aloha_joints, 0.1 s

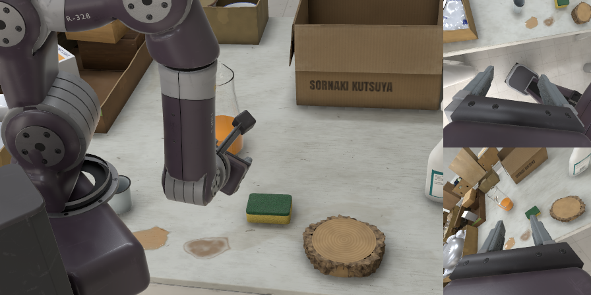R joints 127 -1 74 113 -79 -62 -160, 100 -458 337, 62 -61 -49, -78 -49 -39, 54. L joints -19 2 33 118 58 27 80, 339 2 387, 6 -43 -90, -92 -38 12, 94. Torso joints 881. Camera -682 -26 993, 72 -39 -58, -53 -84 -10
[-0.325, 0.042, 0.572, 2.052, 1.016, 0.476, 1.399, 1.00, 2.212, -0.025, 1.287, 1.980, -1.383, -1.080, -2.797, 0.57, 0.881]

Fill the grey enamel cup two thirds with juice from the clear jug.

[-0.326, 0.042, 0.571, 2.052, 1.016, 0.476, 1.399, 1.00, 2.151, 0.008, 1.304, 1.959, -1.302, -1.145, -2.742, 0.49, 0.881]
